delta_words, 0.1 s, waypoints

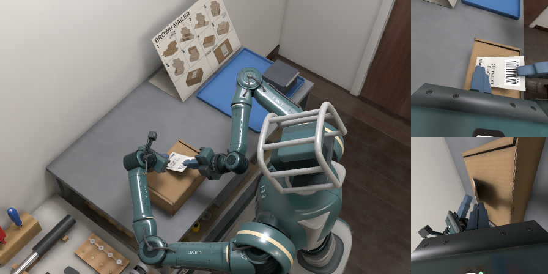R -35 1534 1019, -77 54 33, 45 83 -32, 0. L -118 1546 1057, 40 71 58, 81 1 -58, 0. Base. Camera 1666, 1 80 60, 100 -2 0

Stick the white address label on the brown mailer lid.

R right 0 tipaway 0 close 1 L right 0 tipaway 0 B500500500
